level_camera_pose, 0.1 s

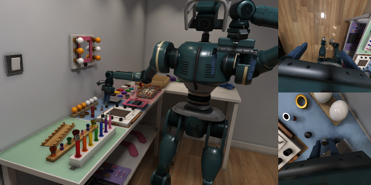R -230 523 1545, -12 99 -12, -68 1 73, 27. L 329 118 716, 0 100 0, -88 0 48, 110. Base. Camera 556, 1 27 96, 100 -5 0
R442631636488599488432501573027 L582530429500600500412500548110 B500500500

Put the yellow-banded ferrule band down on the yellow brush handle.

R442632636488599488432501573027
